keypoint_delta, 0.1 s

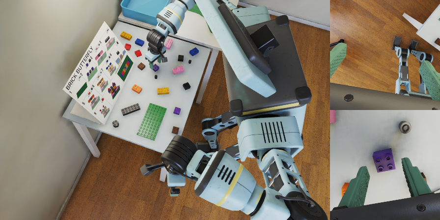R 9 1233 901, 1 100 0, -69 1 -72, 49. L 68 847 199, 0 100 0, -3 0 100, 110. Base. Camera 2023, 5 89 45, 100 -5 0

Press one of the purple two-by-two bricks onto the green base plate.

R500514501 L500500500 B500500500
